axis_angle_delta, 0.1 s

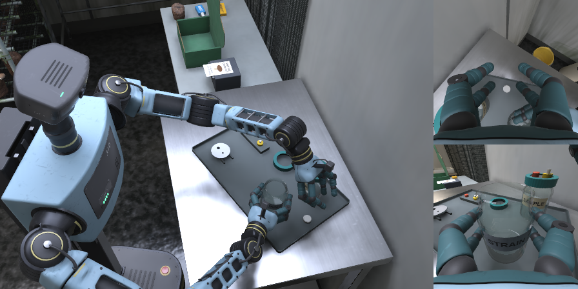R 560 125 78, 32 93 -17, 95 -32 0, 72, tips 19 -44 131, 19 44 131, -19 44 131, -19 -44 131. L 689 90 156, 52 -38 -77, -58 -81 0, 38, tips 19 27 131, 19 -27 131, -19 -27 131, -19 26 131. Base. Camera 482 -522 1118, -9 62 -78, 99 13 -1

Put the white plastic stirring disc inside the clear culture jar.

right position: -3.1 0.1 0.9; rotation: 0.13 0.03 0.99 3.8; gripper: 5.7; thumb: 0.0 1.2 0.0; index: 0.0 -1.9 -0.1; middle: 0.0 -2.0 -0.1; ring: 0.0 1.9 -0.1
left position: 0.9 -0.3 -4.6; rotation: 0.01 0.02 -1.00 2.3; thumb: 0.0 0.0 0.0; index: 0.0 0.0 0.0; middle: 0.0 0.0 0.0; ring: 0.0 0.0 0.0
base: 0.0 0.0 0.0
